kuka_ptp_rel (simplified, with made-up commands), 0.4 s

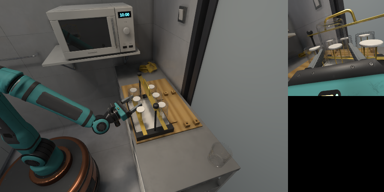R joints 31 -3 136 140 63 28, 663 -207 928, 98 9 17, 9 -100 1, 78. Base. Camera 421 -724 1420, 39 67 -63, 85 -52 -3

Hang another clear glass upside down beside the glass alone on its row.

PTP_REL {A1 2.33, A2 5.20, A3 -0.21, A4 -7.11, A5 8.41, A6 0.96}
GRIP(68.0)
